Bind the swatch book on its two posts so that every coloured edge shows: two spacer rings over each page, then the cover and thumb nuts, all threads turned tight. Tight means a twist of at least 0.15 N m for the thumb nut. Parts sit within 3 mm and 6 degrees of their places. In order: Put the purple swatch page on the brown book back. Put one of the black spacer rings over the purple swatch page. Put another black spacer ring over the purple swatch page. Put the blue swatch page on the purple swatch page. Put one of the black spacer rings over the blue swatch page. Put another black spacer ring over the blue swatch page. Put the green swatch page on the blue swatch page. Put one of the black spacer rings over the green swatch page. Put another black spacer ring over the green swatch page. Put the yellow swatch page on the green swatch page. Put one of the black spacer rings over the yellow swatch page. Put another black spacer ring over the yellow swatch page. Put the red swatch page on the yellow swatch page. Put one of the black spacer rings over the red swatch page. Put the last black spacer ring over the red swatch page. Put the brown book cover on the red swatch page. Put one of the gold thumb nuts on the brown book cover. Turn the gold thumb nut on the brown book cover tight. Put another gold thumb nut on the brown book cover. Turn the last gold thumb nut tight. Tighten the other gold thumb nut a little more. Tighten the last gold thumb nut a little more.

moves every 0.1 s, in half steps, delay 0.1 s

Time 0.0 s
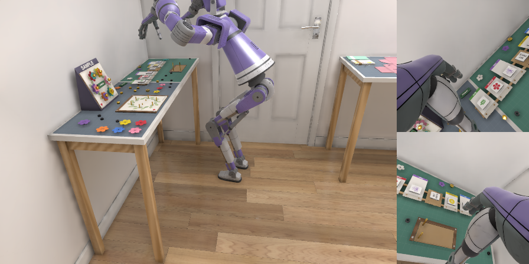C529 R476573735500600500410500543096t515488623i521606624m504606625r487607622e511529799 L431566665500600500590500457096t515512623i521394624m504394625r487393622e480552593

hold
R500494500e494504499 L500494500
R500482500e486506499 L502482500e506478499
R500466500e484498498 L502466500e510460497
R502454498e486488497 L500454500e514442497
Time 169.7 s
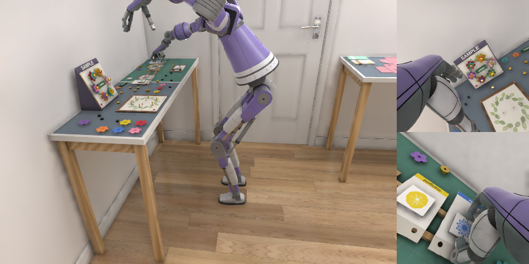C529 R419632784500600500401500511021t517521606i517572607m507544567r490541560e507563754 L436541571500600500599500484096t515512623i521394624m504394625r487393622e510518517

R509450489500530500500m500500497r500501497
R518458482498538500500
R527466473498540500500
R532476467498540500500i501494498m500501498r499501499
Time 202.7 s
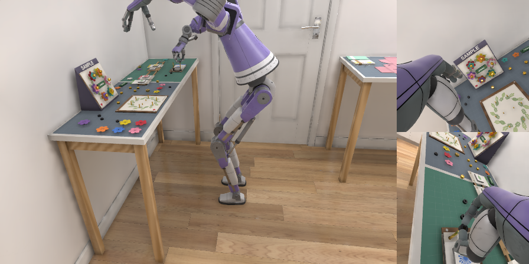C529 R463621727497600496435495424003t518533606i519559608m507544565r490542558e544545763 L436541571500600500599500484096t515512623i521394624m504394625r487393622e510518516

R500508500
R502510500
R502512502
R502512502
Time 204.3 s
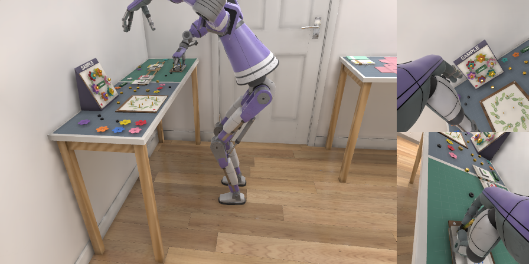C529 R464630727497600496435495424003t518533606i518559608m507544565r490542558e541548763 L436541571500600500599500484096t515512623i521394624m504394625r487393622e510518516

R500512500
R500510500
R500510500
R502510500
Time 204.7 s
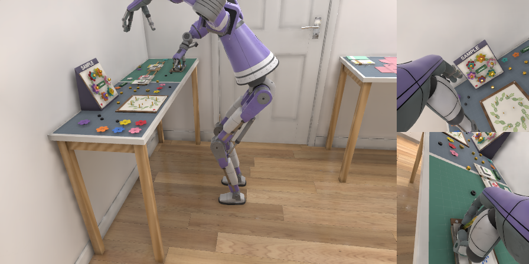C529 R463633727497600496435495424003t518533606i518559608m507544565r490542558e540548763 L436541571500600500599500484096t515512623i521394624m504394625r487393622e510518516

R500500500
hold
R500500500
hold
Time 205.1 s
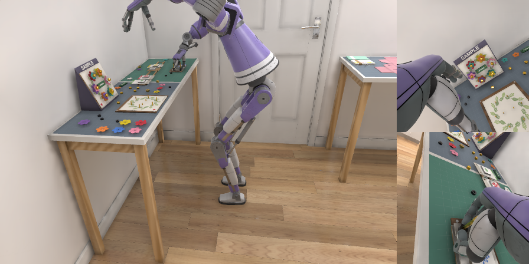C529 R463633727497600496435495424003t518533606i518559608m507544565r490542558e539548763 L436541571500600500599500484096t515512623i521394624m504394625r487393622e510518516

hold
hold
hold
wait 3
Ri501496498
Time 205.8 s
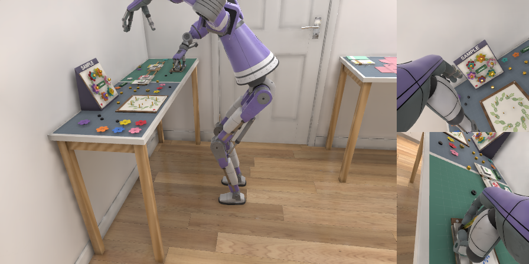C529 R464633727497600496435495424003t518533606i518559608m507544565r490542558e539548763 L436541571500600500599500484096t515512623i521394624m504394625r487393622e510518516

Ri501498499
Rt500499500i500501500
hold
Rt500497500i499502500
Rt500497501i499502500
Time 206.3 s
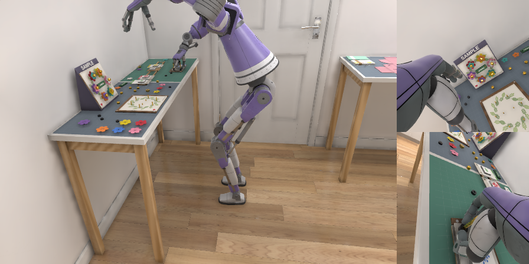C529 R464633727497600496435495424004t518532606i518560608m507544565r490542558e540548763 L436541571500600500599500484096t515512623i521394624m504394625r487393622e510518516

Rt500495500i499505500
Rt499490501i499511499m500499505r500499504
Rt498483500i498514499m500499507r500499505
Rt497483501i499512499m500499507r500499506
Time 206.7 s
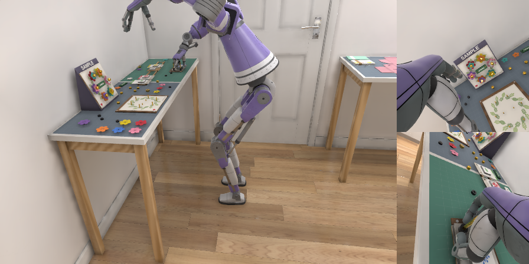C529 R463633727497600496435495424013t518527606i517566608m507544566r490542558e539548763 L436541571500600500599500484096t515512623i521394624m504394625r487393622e510518516

Rt496486501i499507500m500500505r500500502
Rt498491500r500500503
Rr500500503
hold
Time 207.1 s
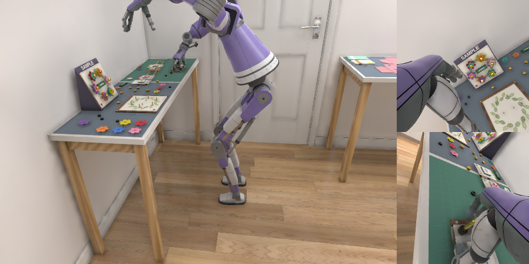C529 R463632727497600496435495424034t514511608i516578608m507543573r490541563e540548763 L436541570500600500599500484096t515512623i521394624m504394625r487393622e510518516

R502502502498500500500t501498499r500500502
R500486500t501499499r500500502
R500460500t502500499
R494430497500504500500t501504499r500499500
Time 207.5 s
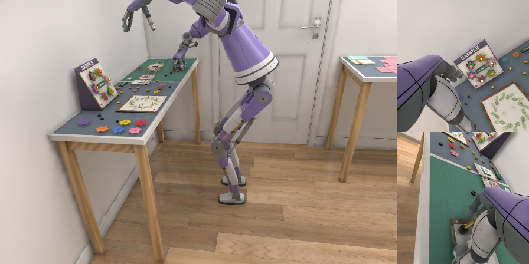C529 R464632727498600496435496424036t514510608i516578608m507543574r490541566e540548763 L436541571500600500599500484096t515512623i521394624m504394625r487393622e510518516

R491410491500510500500t501505499r500500499
R469426469500518498500t501505499
R443456444500528498500
R429486428500534498500
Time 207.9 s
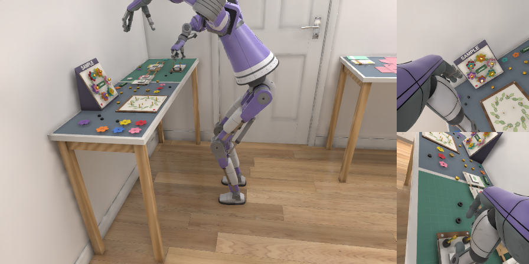C529 R461616725498600497430496429031t516515607i516578608m507543574r490540567e544545763 L436541571500600500599500484096t515512623i521394624m504394625r487393622e510518516

R424500422500536498500
R424506422500536500500
R424508422500536500500e399528482
R424510422500538500500e394530473
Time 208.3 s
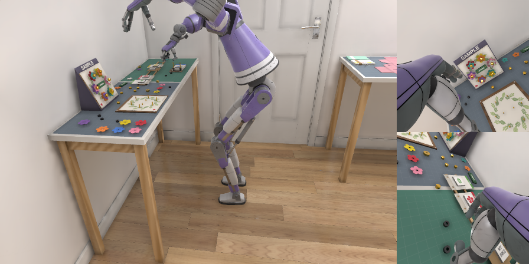C529 R446615710499600498415498448029t516516607i516578608m507543574r490540566e528550762 L436541571500600500599500484096t515512623i521394624m504394625r487393622e510518516

R423512424500536498500e393534463
R423512424500536498500e392538451
R423512426502536500500e395536441
R423514424502538500500e396536431
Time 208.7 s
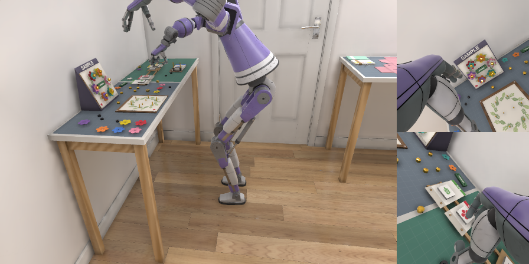C529 R430617694499600498404499471029t516516607i516578608m507543574r490540566e505557755 L436541571500600500599500484096t515512623i521394624m504394625r487393622e510517516

R425514426502536498500e403534422
R429520428502534498500e412532415
R431532431502534500500e421532407
R449544449502526500500
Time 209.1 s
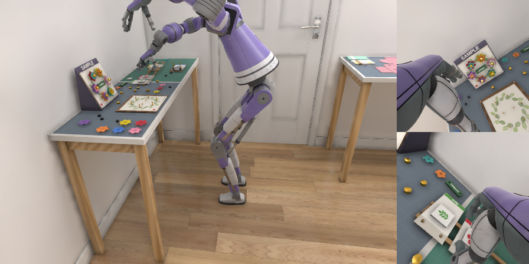C529 R416619680500600499400500494029t516516607i516578608m507543574r490540566e485564738 L436541571500600500599500484096t515512623i521394624m504394625r487393622e510517516

R469546469500516500500
R487536487
hold
hold
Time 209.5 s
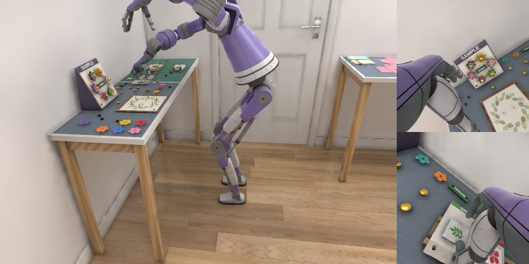C529 R406628670500600500401500510029t516516607i516578608m507543574r490540566e477569727 L436541571500600500599500484096t515512623i521394624m504394625r487393622e510518516

hold
R500514502
R500528502500502500500
R502532500
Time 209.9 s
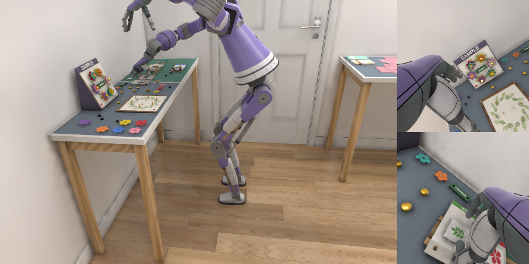C529 R406629670500600500400500510029t516516607i516578608m507543574r490540566e478570727 L436541571500600500599500484096t515512623i521394624m504394625r487393622e510518516

R502526500
R500514500
hold
hold
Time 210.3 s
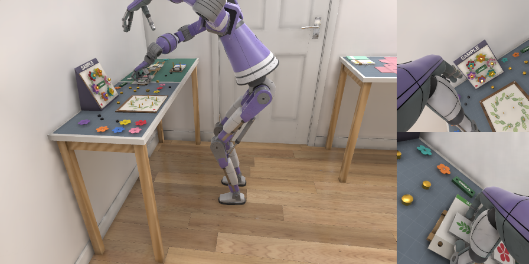C529 R406634670500600500401500511029t516516607i516578608m507543574r490540566e478572726 L436541571500600500599500484096t515512623i521394624m504394625r487393622e510518516

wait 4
Rt501505499i501495500
hold
Rt501505500i501495500
Rt500503500i500495500
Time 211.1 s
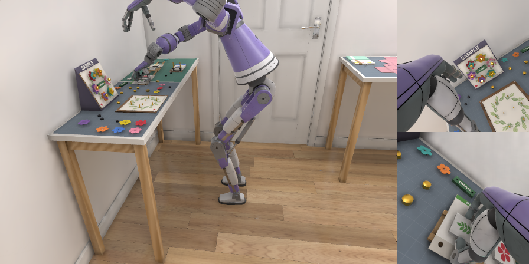C529 R406634670500600500401500511023t517520606i517574608m507543574r490540566e478573726 L436541571500600500599500484096t515512623i521394624m504394625r487393622e510518516

Rt499499500i500499500
Rt499501499i500497499m500500499r500500498
Rt500504499i501495498m500500497r500500497
Rt501505499r500500497
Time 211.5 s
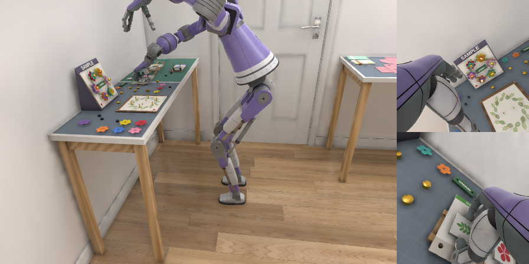C529 R406634670500600500401500511022t516520606i517572607m507543573r490540565e478573726 L436541571500600500599500484096t515512623i521394624m504394625r487393622e510518516

Rt501506499i501494499m500500497r500500497
Rt501507499i501494499m500500497r500500497
Rm500500497r500500497
Rt501507498m500500497r500500497
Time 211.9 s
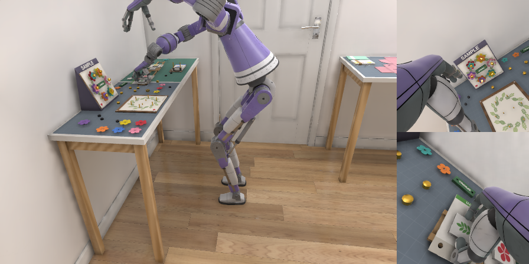C529 R406634670500600500401500511021t516521607i517571607m507544569r490541561e478573726 L436541571500600500599500484096t515512623i521394624m504394625r487393622e510518516

Rm500500497r500501497
hold
R500496500m500500497r500501498
R500492500
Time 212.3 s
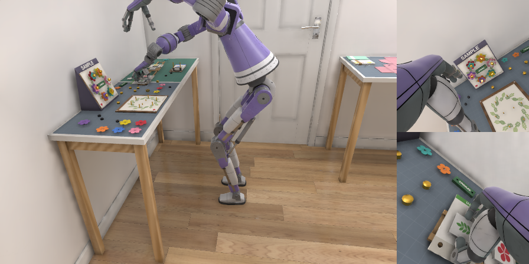C529 R406634670500600500401500511021t517521607i517572608m507544566r490541558e478573726 L436541571500600500599500484096t515512623i521394624m504394625r487393622e510518516

R498488500m500501498r500501498
R500484500
R500476500e494482503
R501464512500510500500
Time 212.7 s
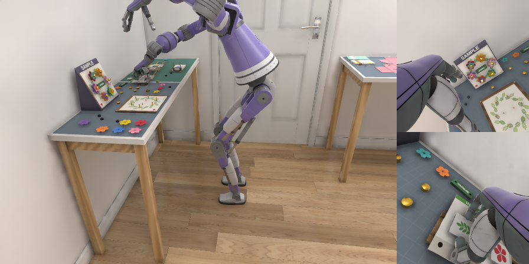C529 R406631670500600500401500511022t517521606i517572608m507544563r490542556e478572726 L436541571500600500599500484096t515512623i521394624m504394625r487393622e510518516

R504448535500524500500
R508446557500536500500
R512460578500540500500
R513478586500540498500
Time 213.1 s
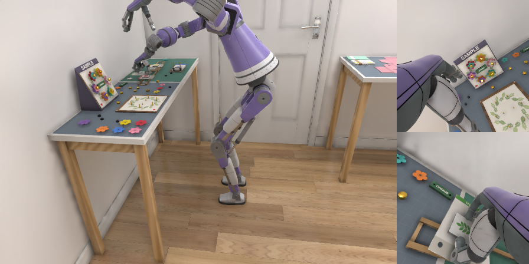C529 R407621679500600499404500529022t517521606i517572608m507545563r490543556e479567730 L436541571500600500599500484096t515512623i521394624m504394625r487393622e510518516

R513488590500540498500e523488532
R513494590502540498500e523488531
R513494590502540500500e523490529
R515496590500540500500e525494527
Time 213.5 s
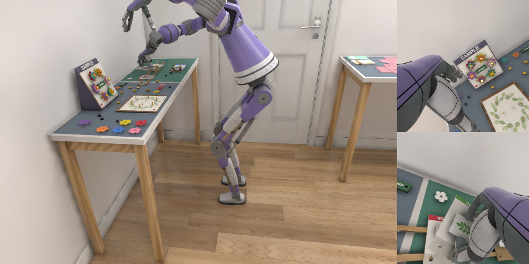C529 R410619697500600500417500555022t517521606i517572608m507545563r490543556e484565737 L436541571500600500599500484096t515512623i521394624m504394625r487393622e510518516

R517496592500540500500e527494527
R521496589500540500500e526494525
R525496587502540500500e526494525
R531494586502540498500e530494525
